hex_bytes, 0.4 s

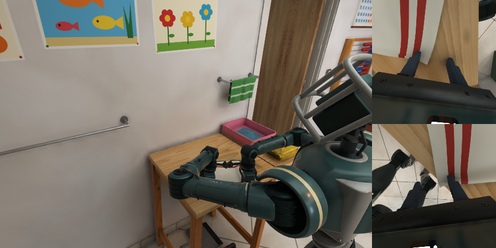R 305 744 809, 1 100 -9, 0 9 100, 57. L 117 746 811, -1 100 -2, 0 -2 -100, 57. Base. Camera 762, 0 43 90, 100 -1 0

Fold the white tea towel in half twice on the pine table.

66C92E7F77C37A84BB7BD9E59388037F581A4C77BA800800800
